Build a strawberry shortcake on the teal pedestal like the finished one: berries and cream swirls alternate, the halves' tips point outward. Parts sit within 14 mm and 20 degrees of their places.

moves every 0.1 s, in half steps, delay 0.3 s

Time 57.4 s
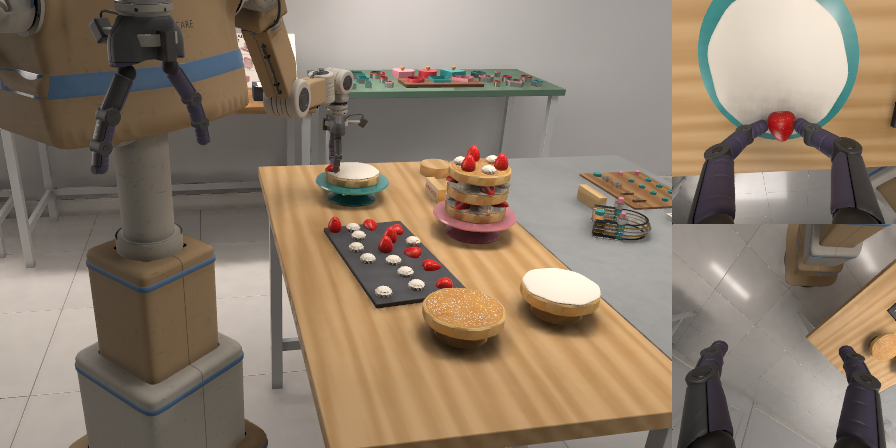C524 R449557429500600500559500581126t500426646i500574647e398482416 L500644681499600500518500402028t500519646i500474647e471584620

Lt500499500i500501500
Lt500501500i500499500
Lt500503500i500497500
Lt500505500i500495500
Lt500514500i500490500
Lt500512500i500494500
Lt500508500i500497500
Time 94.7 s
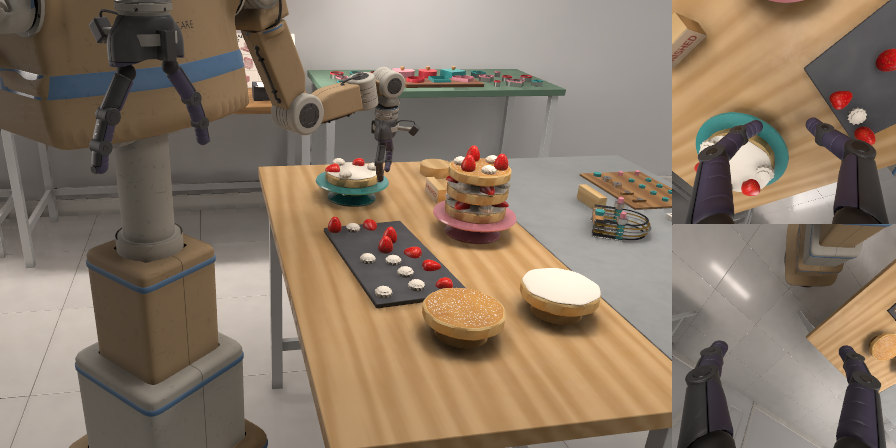C524 R449557429500600500559500581126t500426646i500574647e398482416 L532638648502600506457507410050t500534646i500467647e479588603

L479516452495564503500
L477520450495564503500
L478526448495560503500
L481534455495548503500
L486542472498528502500
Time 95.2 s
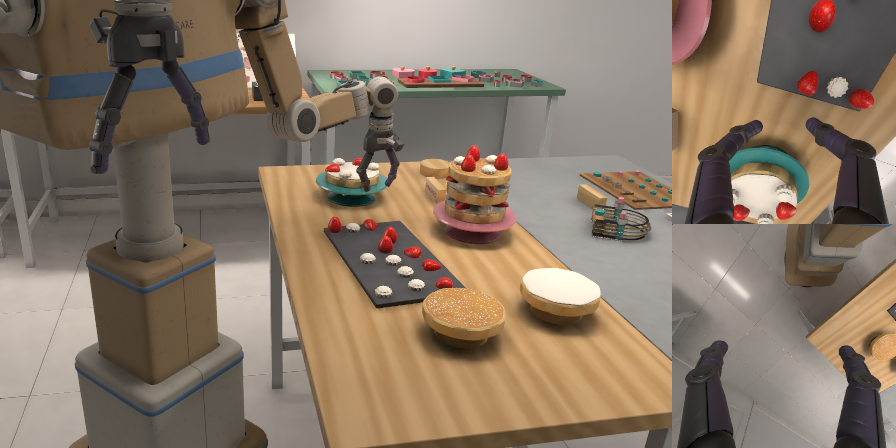C524 R449557429500600500559500581126t500426646i500574647e398482416 L528642635501600502412502452050t500534646i500467647e476591593

L492538487498514500500
L494516497
hold
L498498500
hold
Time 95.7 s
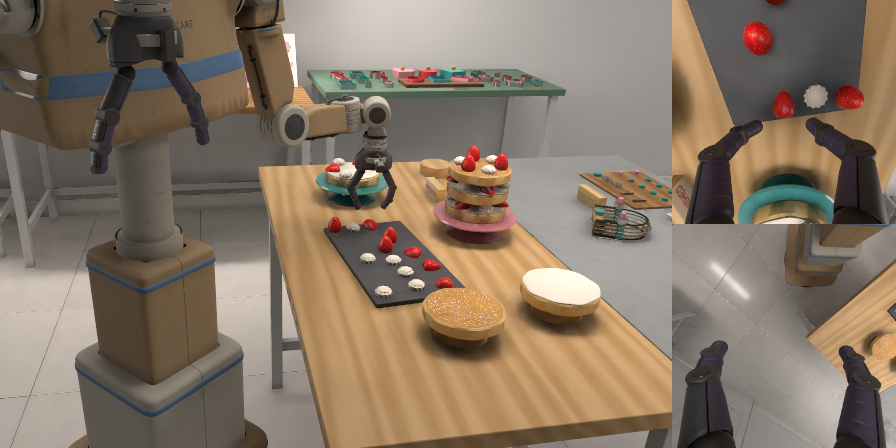C524 R449557429500600500559500581126t500426646i500574647e398482416 L524652627500600500402500482050t500534646i500467647e470592592

hold
L498518500t500494500i500505500
L498542500500502500500
L498544502t500494500i500505500
L498534502t500494500i500505500
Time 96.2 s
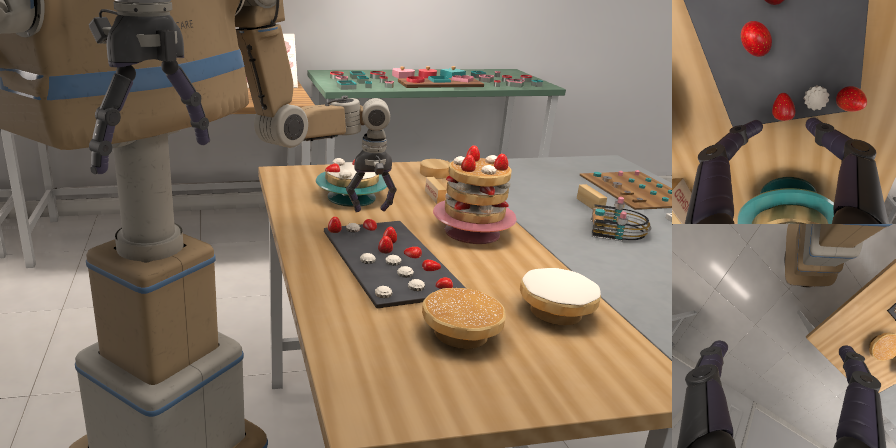C524 R449557429500600500559500581126t500426646i500574647e398482416 L524653627500600500402500482050t500534646i500467647e470592593

L498520500t500494500i500505500
L498506500t500494500i500505500
Lt500494500i500505500
Lt500494500i500505500
Lt500496499i500504499
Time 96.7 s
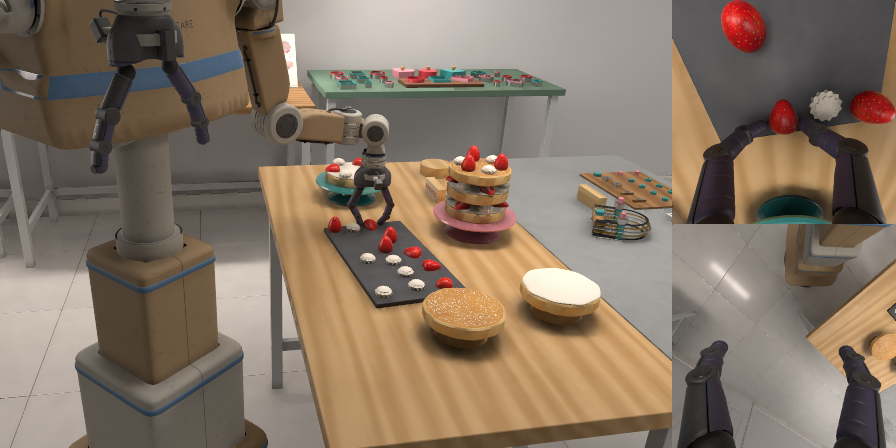C524 R449557429500600500559500581126t500426646i500574647e398482416 L524662627500600500402500483033t500524647i500474647e467592599

Lt500496498i500506498
Lt500494498i500508498
L498500500
L498496500
L498484500
L498466500
L501446506500496500500
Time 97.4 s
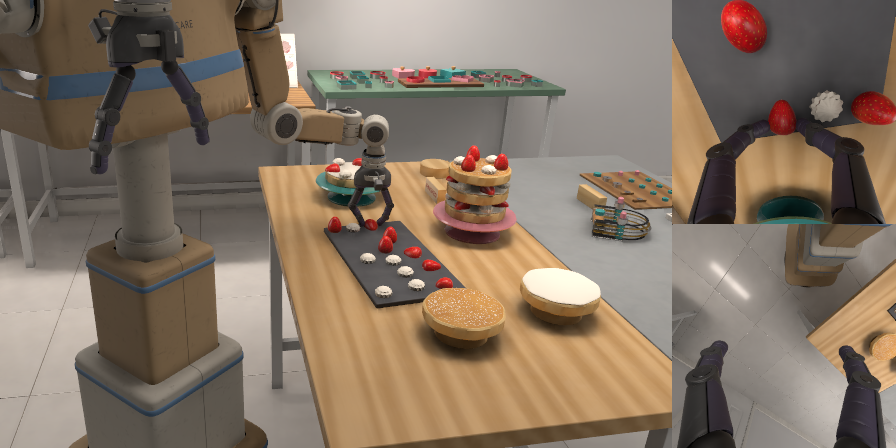C524 R449557429500600500559500581126t500426646i500574647e398482416 L524662627500600500402500483028t500521646i500476647e467592599

L506432517500492500500
L518426543500484500500
L530424571502476500500
L540432593502468502500
L541446605500462502500
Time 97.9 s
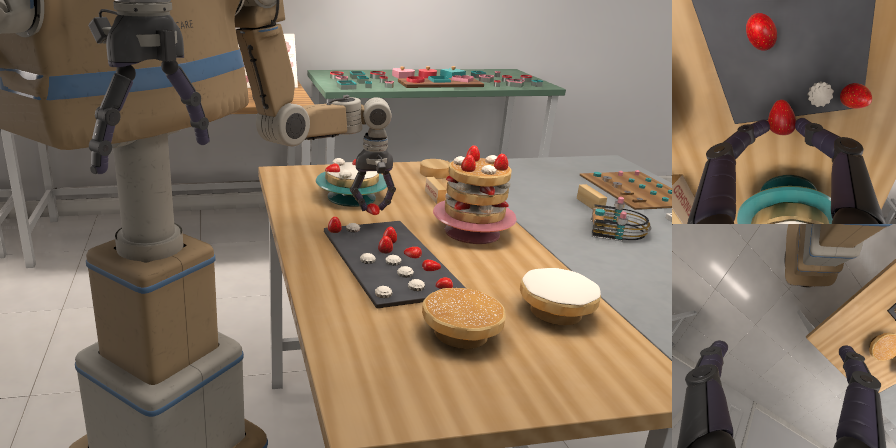C524 R449557429500600500559500581126t500426646i500574647e398482416 L526648631500600500403500476028t500521646i500476647e474591594

L513456611500460500500
L480466608502462498500
L452480602502468498500
L438496588502474500500
L450518563502482500500
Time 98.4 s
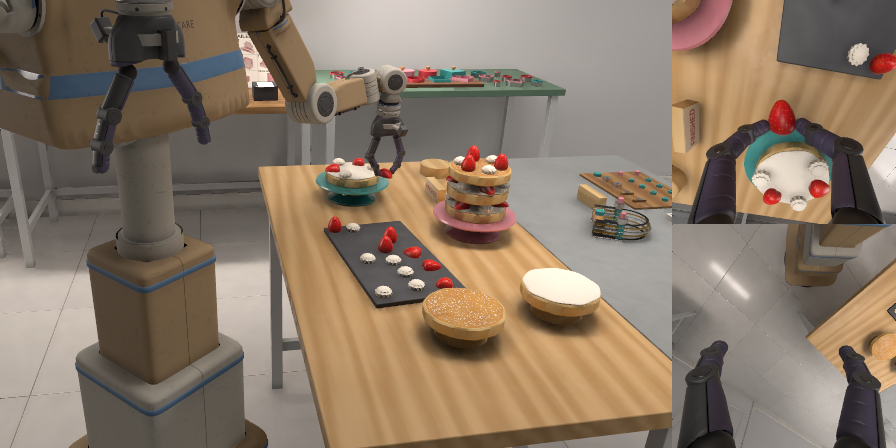C524 R449557429500600500559500581126t500426646i500574647e398482416 L533636656500600499414499448028t500521646i500476647e486584609

L470536536502490500500
L485540516
L493532503e488496514
L496518499
hold
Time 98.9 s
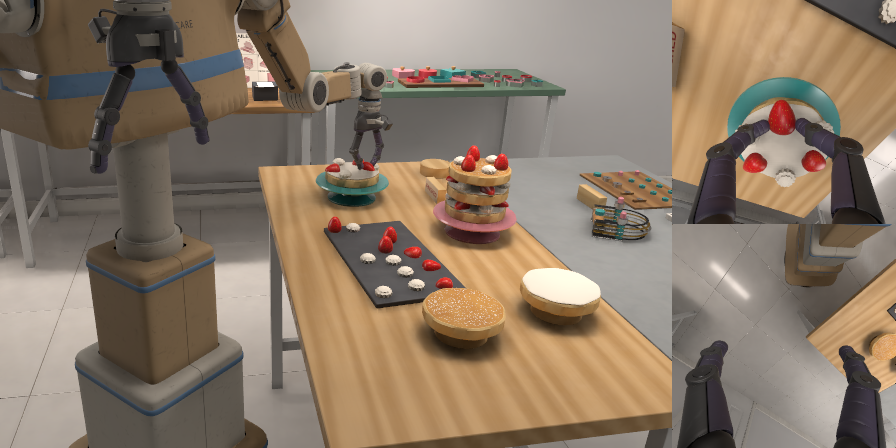C524 R449557429500600500559500581126t500426646i500574647e398482416 L522641674500600500425499434028t500521646i500476647e481580623

hold
hold
Lt500497499i500505499
Lt500499500i500502500
Lt500501500i500499500
Lt500503500i500497500
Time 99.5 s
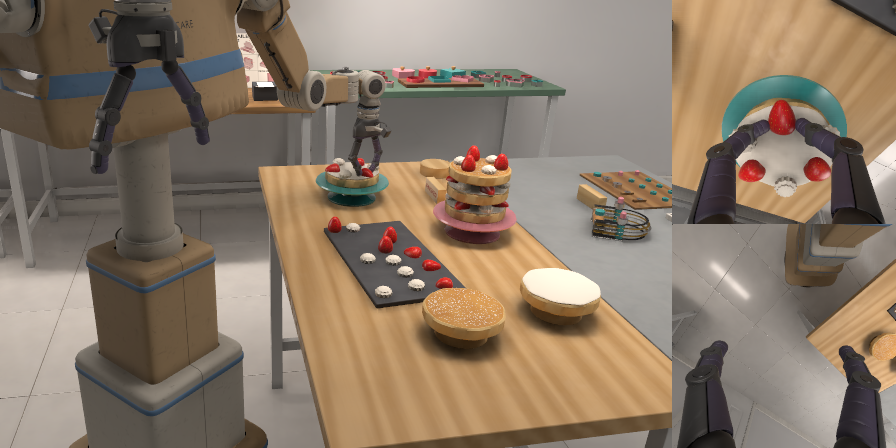C524 R449557429500600500559500581126t500426646i500574647e398482416 L522644674500600500425500434028t500521646i500476647e480579624

Lt500505500i500495500
Lt500513499i500488499
Lt500510499i500491499
hold
Li500501500
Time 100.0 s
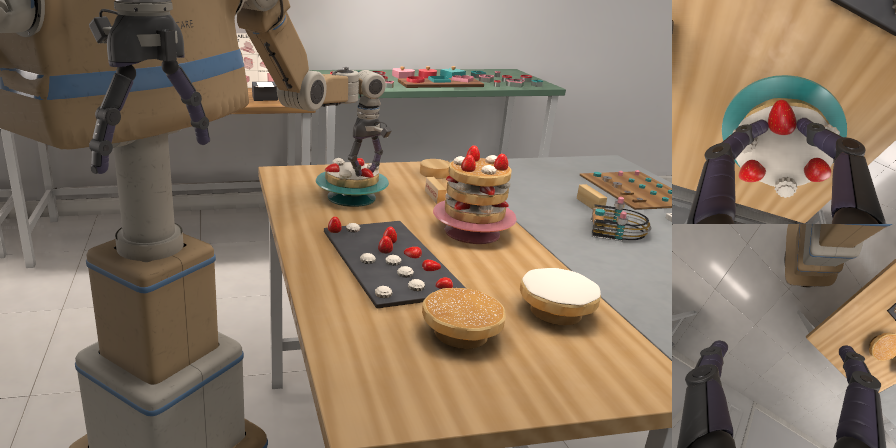C524 R449557429500600500559500581126t500426646i500574647e398482416 L522644674500600500425500434036t500525647i500473647e480579624

Li500502500
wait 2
L498494498
L498490498
L496486499
L496476499
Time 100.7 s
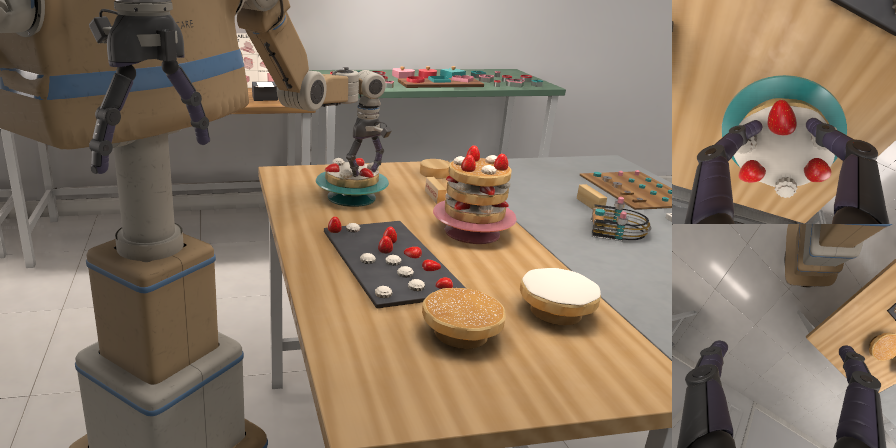C524 R449557429500600500559500581126t500426646i500574647e398482416 L522644674500600500425500434051t500534646i500467646e480579624

L496466499
L498458500
L498458500
L496472499
hold
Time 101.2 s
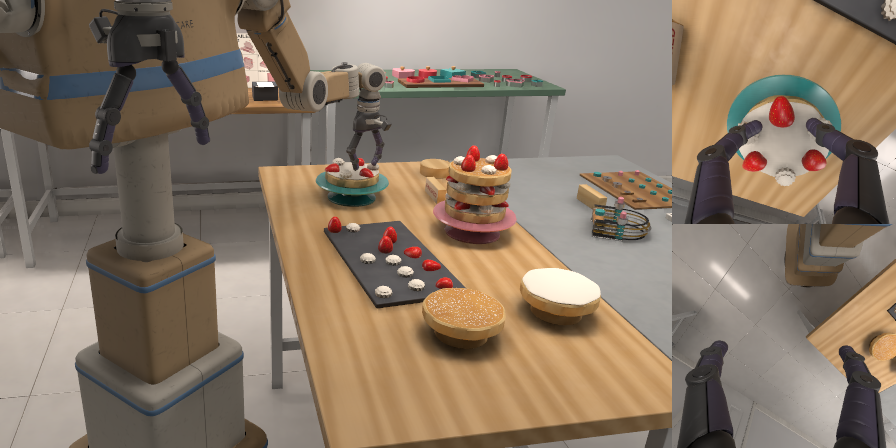C524 R449557429500600500559500581126t500426646i500574647e398482416 L522637674500600500425500434051t500534646i500467646e481580622

hold
hold
L502496476500496498500t500512500i500488500
L508494447502492498500t500524500i500476500
L516494420505486497500t500534500i500465500
L523494402507480495500t500537496i500461496
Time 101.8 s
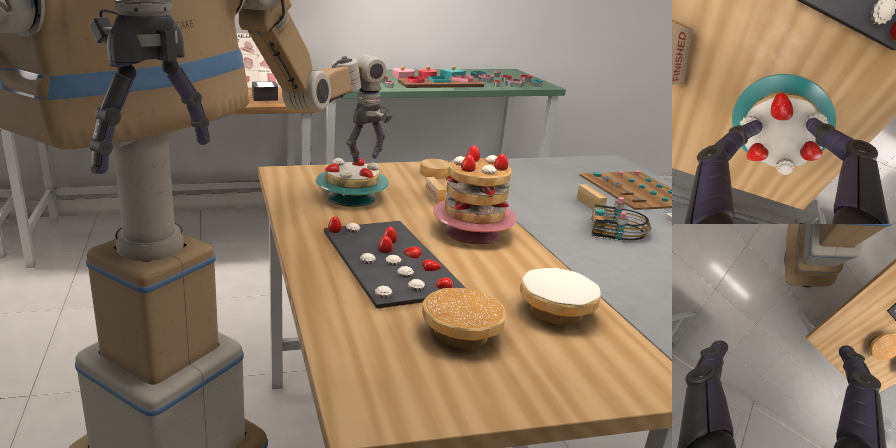C524 R449557429500600500559500581126t500426646i500574647e398482416 L522634674500600500425500434051t500534646i500467646e483579622

L529494391507474493500t500533490i500460487
L533494388505470491500t500528486i500470485
L540496385504466486500t500518488
L545496388505462483500t500507495
L551496390501460480500t500504497
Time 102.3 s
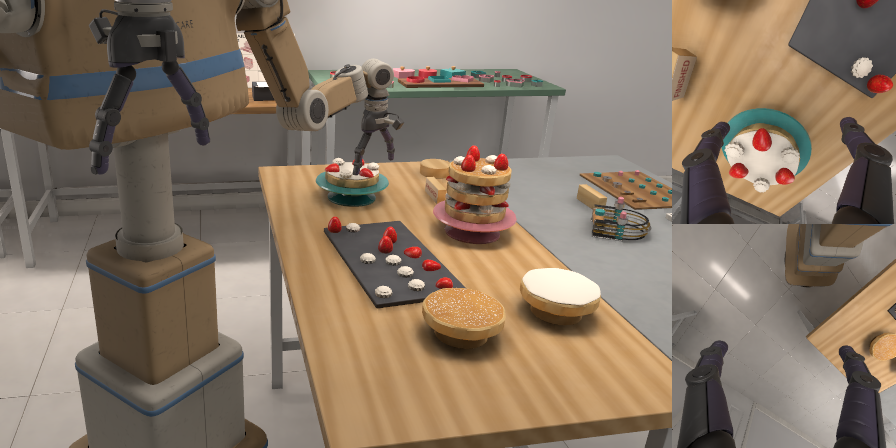C524 R449557429500600500559500581126t500426646i500574647e398482416 L529633649504600507439508421126t500583640i500416641e479589599

L554496395497462479500t500501498
L560496400495462477500
L563498402491462476500t500500499
L569498405489464476500
L575498408487466476500
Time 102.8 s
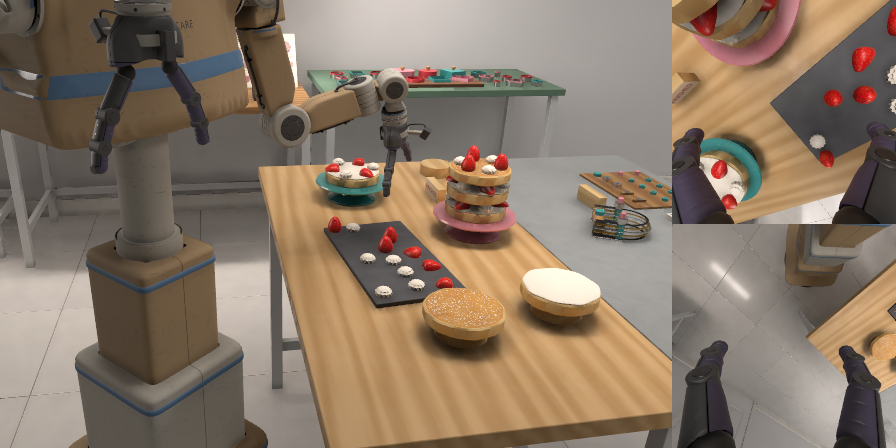C524 R449557429500600500559500581126t500426646i500574647e398481416 L542632621515598513469517406126t500596631i500405633e472592592

L578500415485470480500
L581500417483472481500
L578504429484478483500
L570512438488484488500
L544528460493492493500e540482490
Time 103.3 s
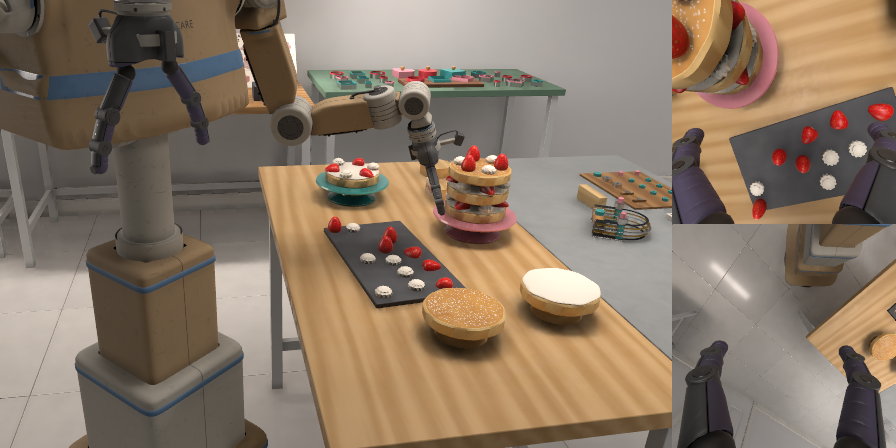C524 R449557429500600500559500581126t500426646i500574647e398482416 L564632593532594511507509401126t500596630i500405633e481589594

L521538483497496495500
L506526499
hold
hold
hold
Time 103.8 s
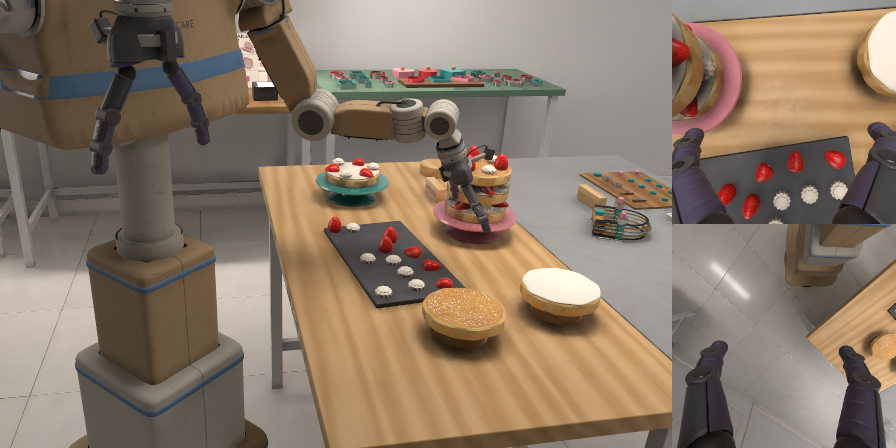C524 R449557429500600500559500581126t500426646i500574647e397481416 L578639580538592507519500402126t500596630i500405633e489586592

B501500499
B505503493
B513509482
B523514469
B530518459
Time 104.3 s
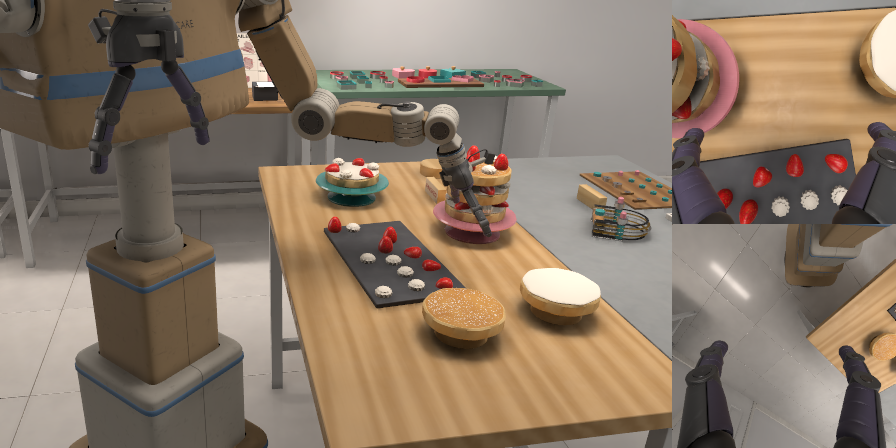C524 R449557429500600500559500581126t500426646i500574647e398481416 L578639580538592507518500402126t500596630i500405633e489586592

B535522453
B537523451
B535521454
B530518460
B522513470
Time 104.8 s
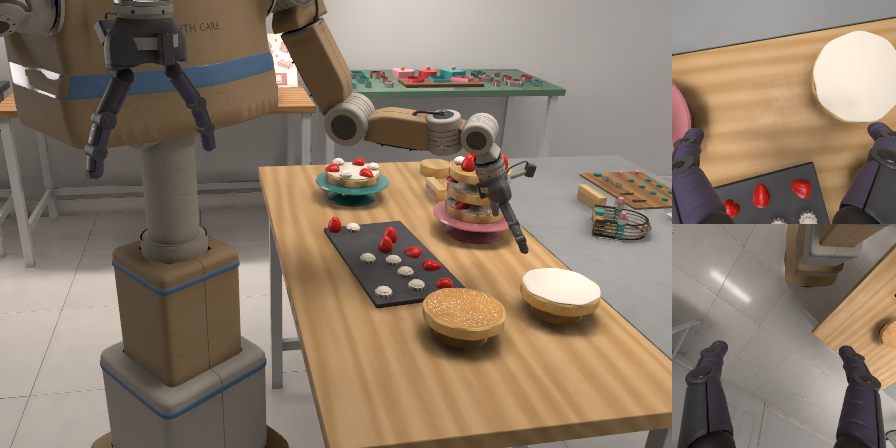C524 R452557423500600500570500572126t500426646i500574647e399482417 L601640554539592502504500400126t500596630i500405633e518585576

B514508482
hold
hold
hold
hold
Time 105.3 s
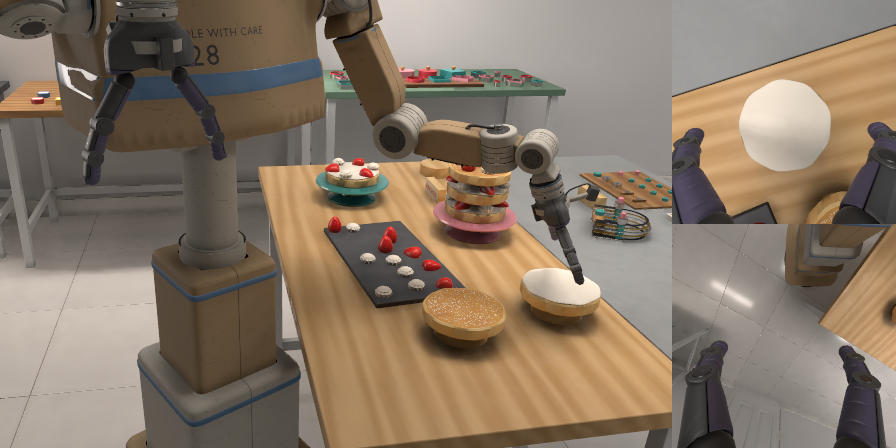C524 R453557417500600500577500563126t500426646i500574647e399481418 L617640531539592497493500400126t500596630i500405633e533586565

hold
hold
hold
hold
L495514503
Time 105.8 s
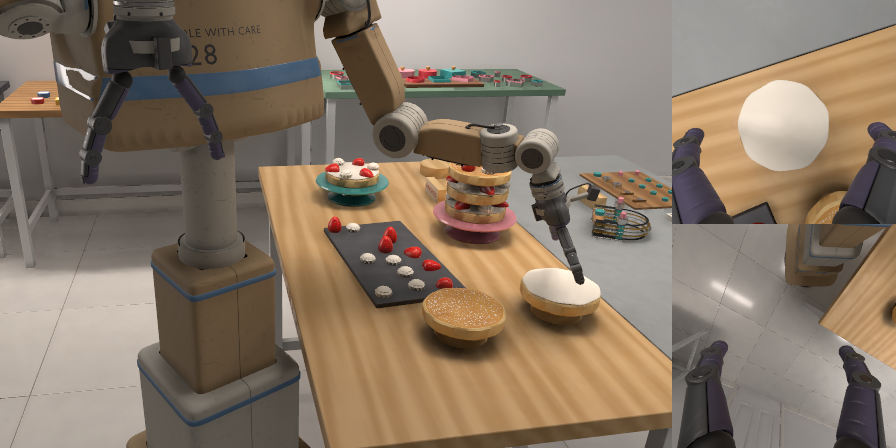C524 R453557417500600500577500564126t500426646i500574647e400481418 L616640531539592497493500400126t500596630i500405633e533586565

L495532503
L493546505
L493552505
L493550503
L496542501
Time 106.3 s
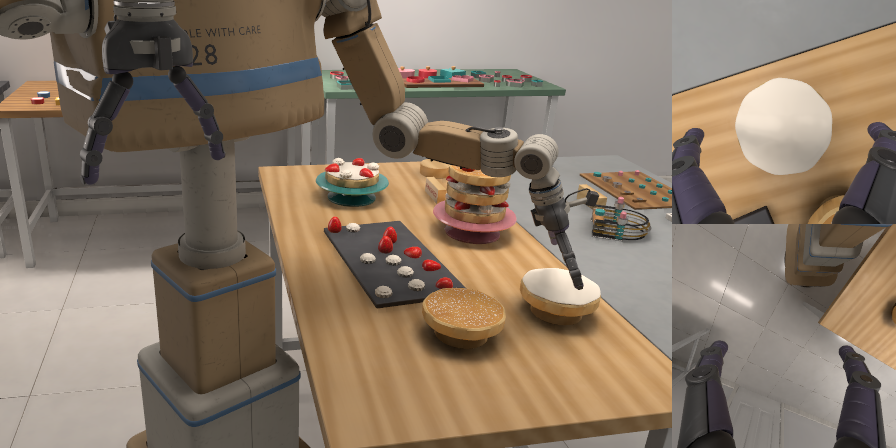C524 R453557417500600500577500564126t500426646i500574647e400481418 L616645532539592497493500400126t500596630i500405633e533586565

L496532501
L498520502
L498508502
hold
hold
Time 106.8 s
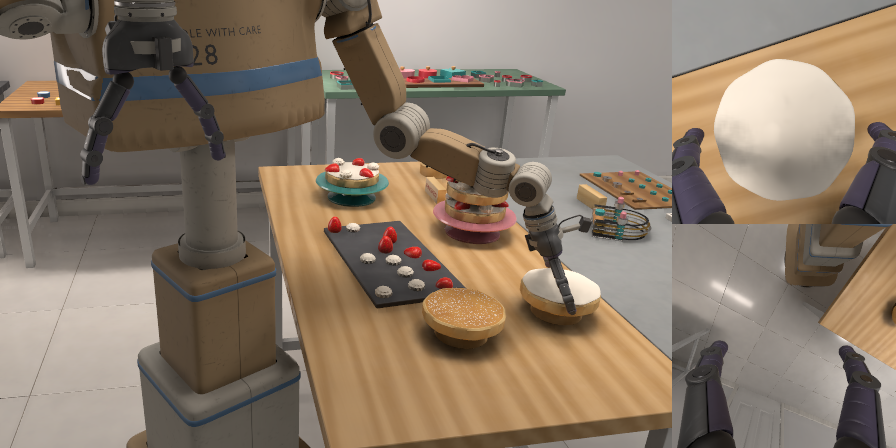C524 R453557417500600500577500564126t500426646i500574647e400481418 L615657532538592497493500400126t500596630i500405633e534585563

Lt500496503i500505503
hold
Lt500497503i500505503
Lt500497503i500505503
Li500505504
Lt500496503
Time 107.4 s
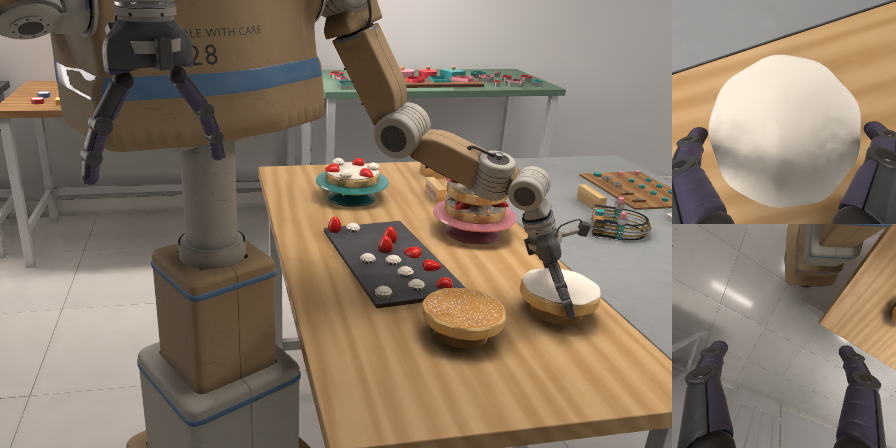C524 R453557417500600500577500564126t500426646i500574647e400481418 L615658532539592497493500400126t500593633i500409635e534585563

Lt500496503i500504503
Lt500496503i500505503
Lt500496503i500506504
Lt500496503
Lt500496503i500499500
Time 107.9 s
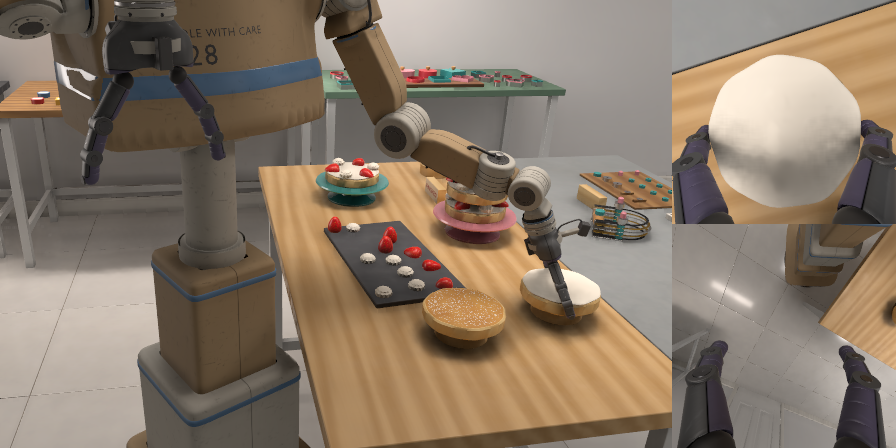C524 R453557417500600500577500564126t500426646i500574647e400481418 L615658532539592497493500400126t500588637i500415640e534585563

Lt500499501i500504502
Lt500496502i500509504
Lt500497501i500511504
Lt500495503i500511505
Lt500495503i500508504
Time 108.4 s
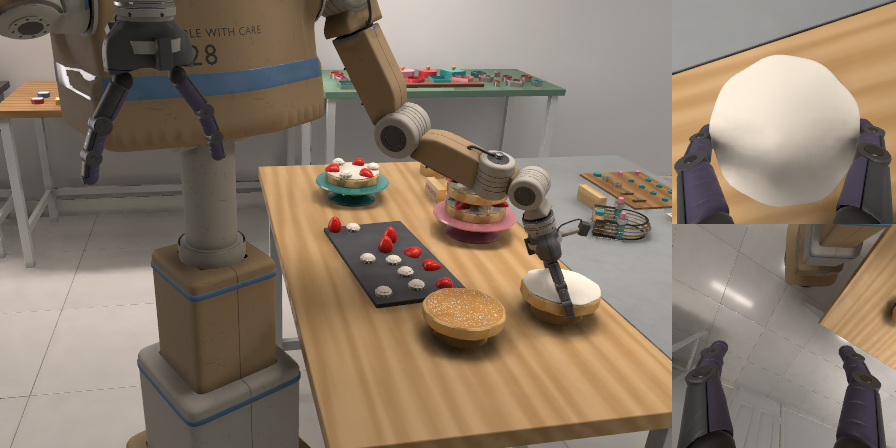C524 R453557417500600500577500564126t500426646i500574647e400481418 L615658532539592497493500400126t500586639i500416641e534585563

Lt500494503i500506503
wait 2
L498496502
hold
Lt500496502i500507503
Lt500495503i500509504
Lt500494503i500510504
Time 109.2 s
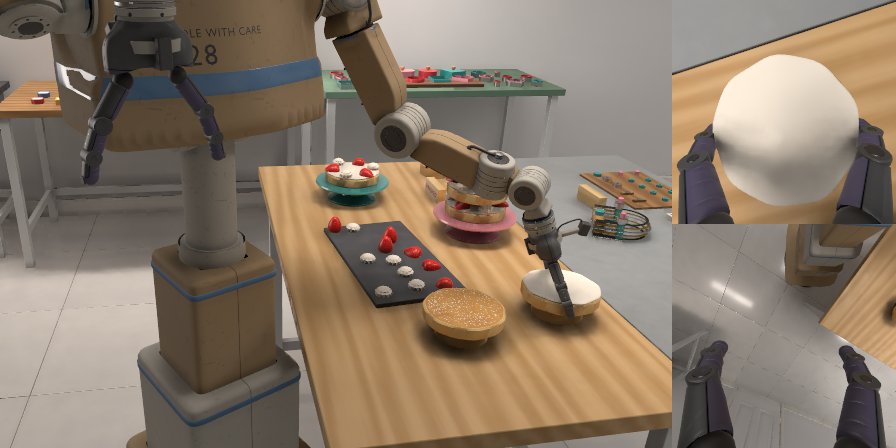C524 R453557417500600500577500564126t500426646i500574647e400481418 L615658532539592497493500400126t500583641i500422644e534585563

Lt500493503i500511504
L498496502t500491504i500512505
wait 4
L498494502
Lt500487506i500517506
L498494500500500498500
hold
hold
Li500517505
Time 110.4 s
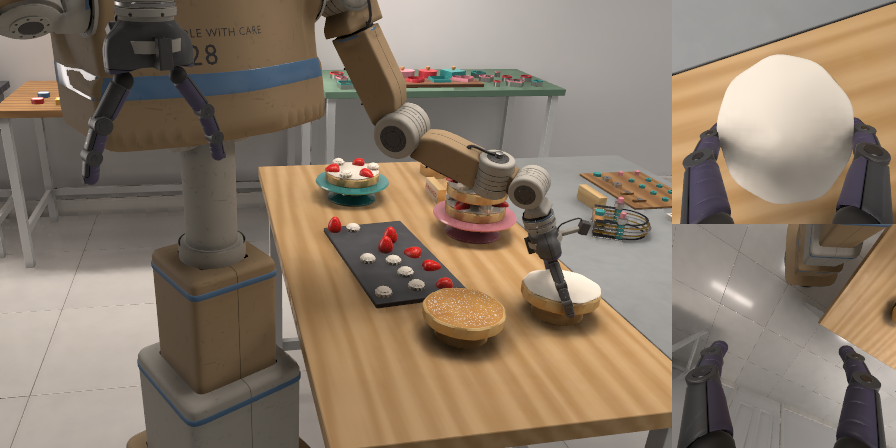C524 R453557417500600500577500564126t500426646i500574647e400481418 L615657532539592497493500400126t500578644i500425646e533585563

L498494502
L498492502
hold
hold
L496494499
hold
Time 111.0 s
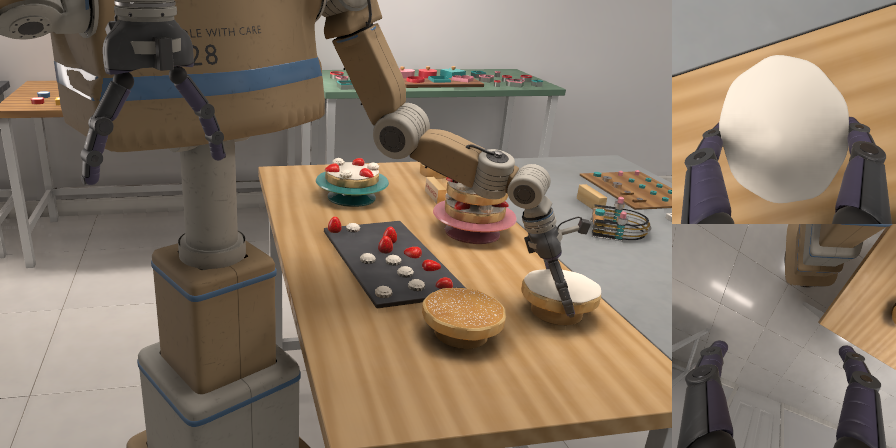C524 R453557417500600500577500564126t500426646i500574647e400481418 L615657532539592497493500400126t500575645i500428647e533585564

hold
L498484502
L498470502
L496458501t500494502i500511503
L493446503500498500500i500510503
L488434510500494500500
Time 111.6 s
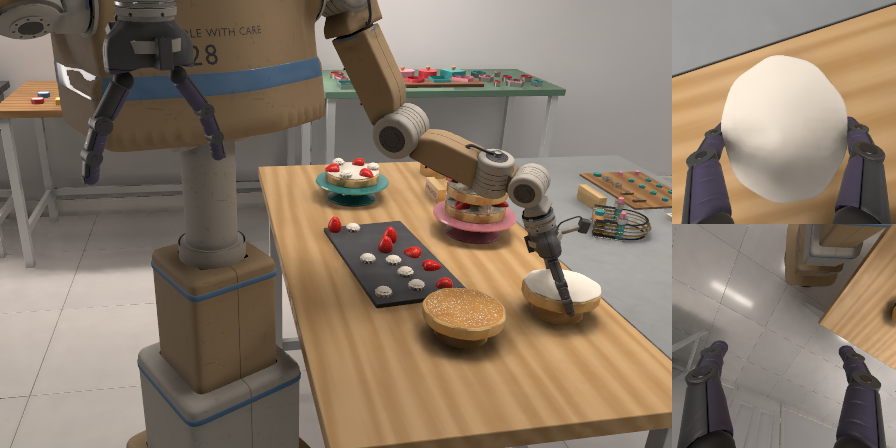C524 R453557417500600500577500564126t500426646i500574647e400481418 L615655532539592498493500400126t500574646i500430647e532586564

L481424517500490500500t500495502
L469424528500488500500i500509503
L459432540500486500500
L450444549500484500500
L445456556500484500500
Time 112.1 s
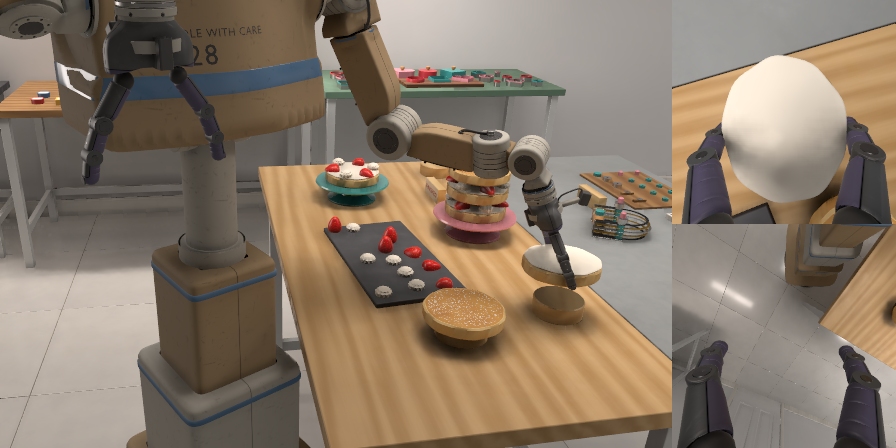C524 R453557417500600500577500564126t500426646i500574647e400481418 L612639535540592499498500400126t500574646i500431648e528588568

L440466560500482502500
L438474561500480502500e459506542
L440480564502480500500e455502546
L439482566502480500500e456498548
L439484566500478502500
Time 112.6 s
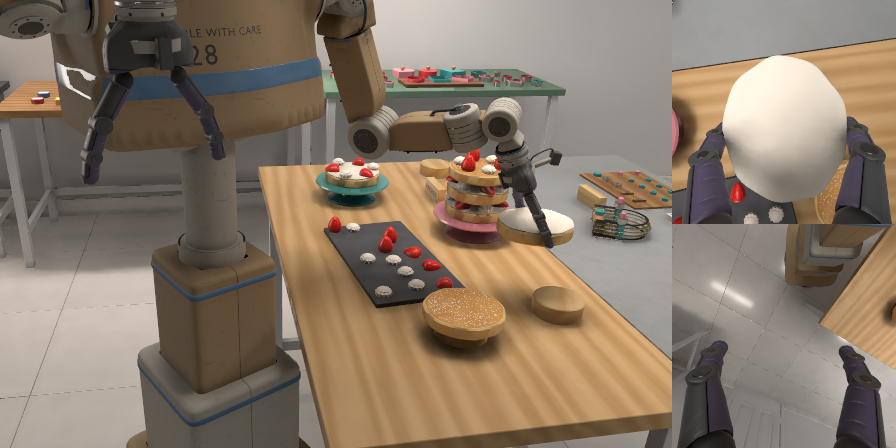C524 R453557418500600500577500564126t500426646i500574647e400481418 L598627549539592504514499401126t500574646i500431648e516591580

L441486568500476502500
L441486570502476500500
L443488568502476500500
L443488568500476500500
L447488569500476500500
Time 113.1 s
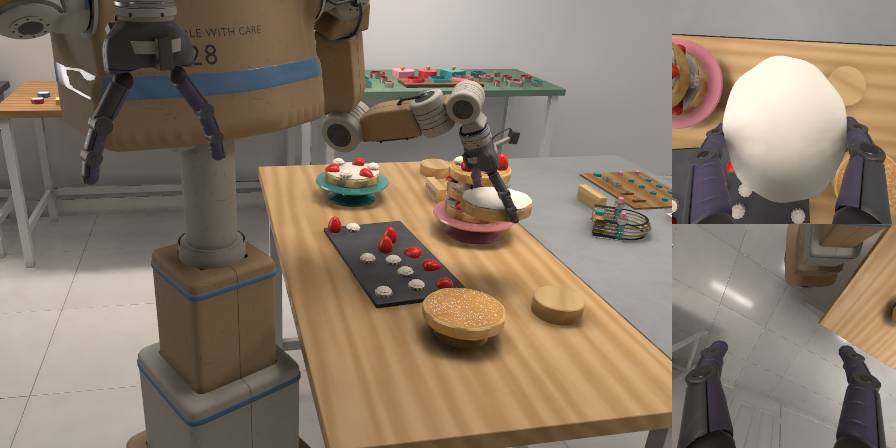C524 R453557417500600500577500564126t500426646i500574647e400481418 L582623567537592512533499406126t500574646i500431648e502589592

L447490571502474502500
L444492572502474502500
L446492573500474500500
L448492575500474500500
L448492575502472500500
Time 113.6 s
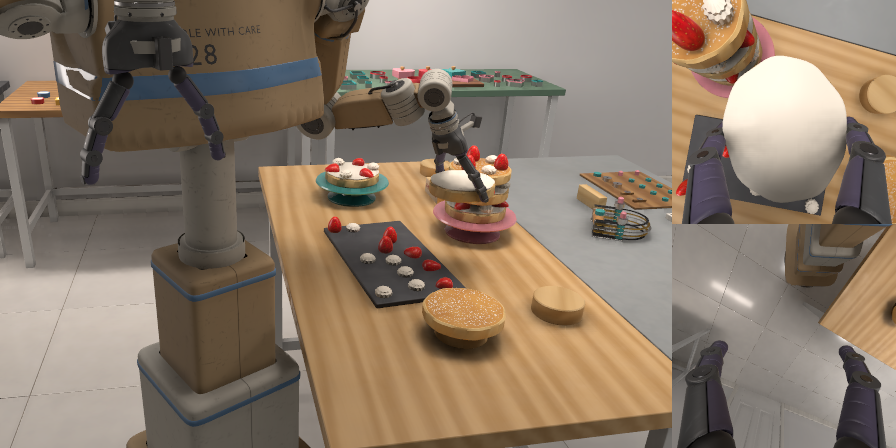C524 R453557417500600500577500564126t500426646i500574647e400481418 L569621584534592520552499415126t500574646i500431648e490586599

L448494575502472500500
L450496577502474500500
L452498578502474500500
L454498578502474500500
L453498580500474500500
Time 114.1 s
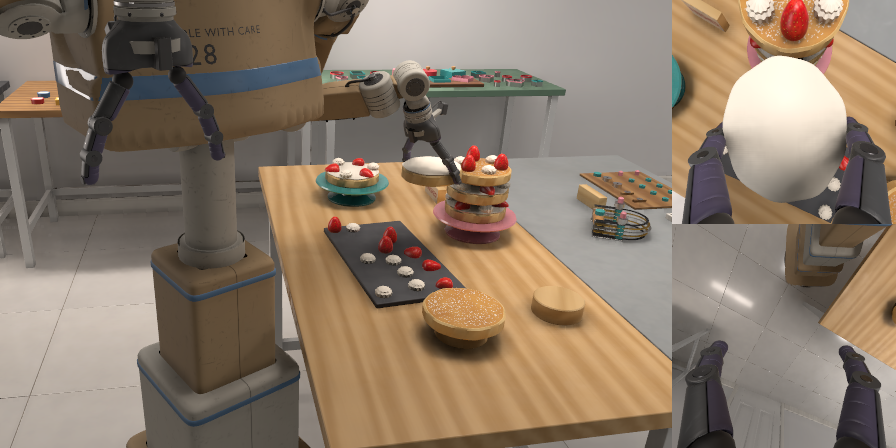C524 R453557417500600500577500564126t500426646i500574647e400481418 L554619604528592527572499430126t500574646i500431648e474582597

L453500580500474500500
L455504580502476502500
L457504581502478502500
L457504582502476500500
L457506582502476500500
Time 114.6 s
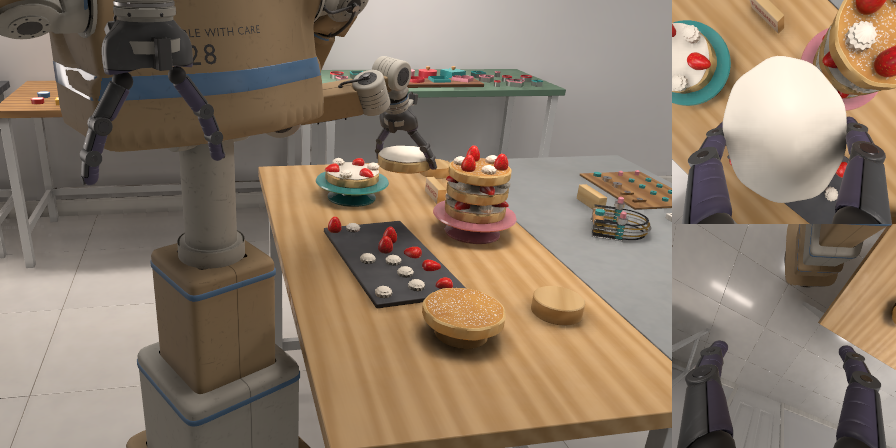C524 R453557417500600500577500564126t500426646i500574647e400482418 L540620626520592533587498451126t500574646i500431648e471584588

L459506581502478502500
L461506581502480502500
L463508583502482500500
L465510586502482500500
L465512584502482502500
